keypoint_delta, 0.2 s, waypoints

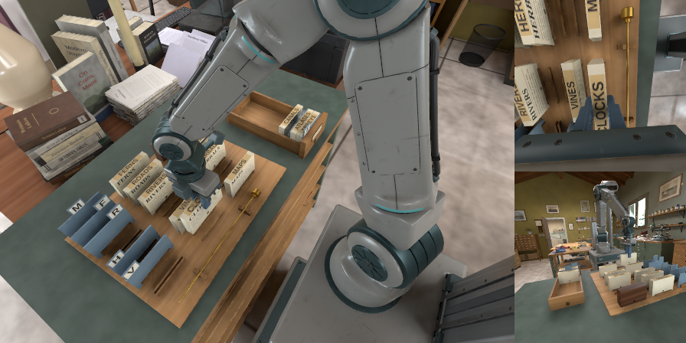R -144 567 328, 0 100 0, 85 0 -52, 20. Base. Camera 697, -1 81 59, 100 2 0

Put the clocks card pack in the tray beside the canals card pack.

R513454521516500490482500510 B500500500
